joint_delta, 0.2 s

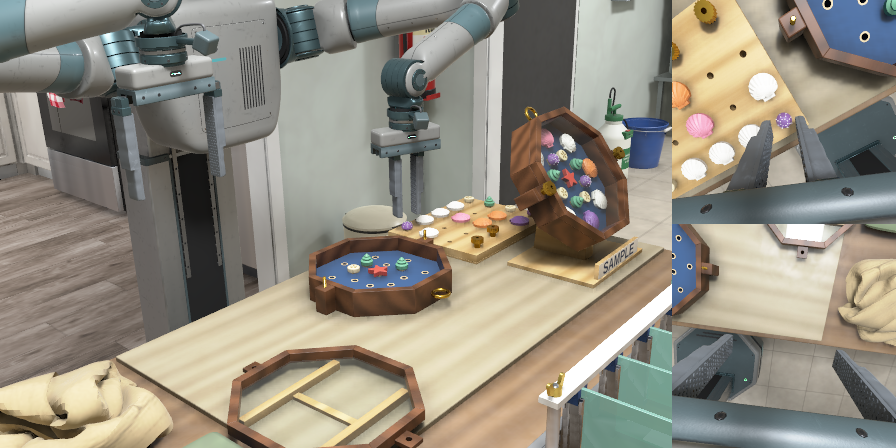R joints 112 69 -93 122 -74 101 -126, 463 -381 266, 0 0 -100, 0 -100 0, 128. L joints 103 34 -117 129 -94 68 -109, 454 142 72, 0 0 -100, -38 -92 0, 30. Torso joints 653. Base. Camera 1359 -962 566, -66 66 -34, 72 69 -5

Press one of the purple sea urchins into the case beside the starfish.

L474496489492468492505500 B500500500
